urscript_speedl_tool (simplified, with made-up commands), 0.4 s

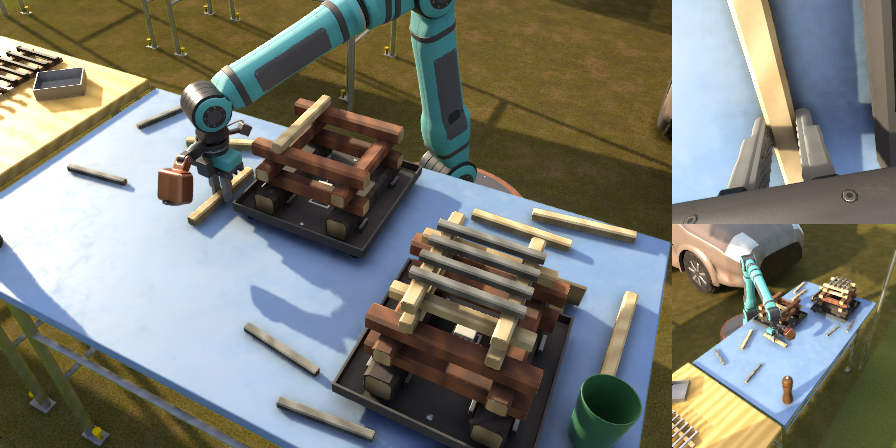R -263 831 1006, 0 100 0, 86 0 -52, 21. Base. Camera 849, 0 68 74, 100 1 0

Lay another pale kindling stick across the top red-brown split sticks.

speedl(in_tool([0.004, 0.006, -0.167, 0.01, 0.00, -0.01]), a=5)
rq_move(255)
set_base([0.000, 0.000, 0.000])
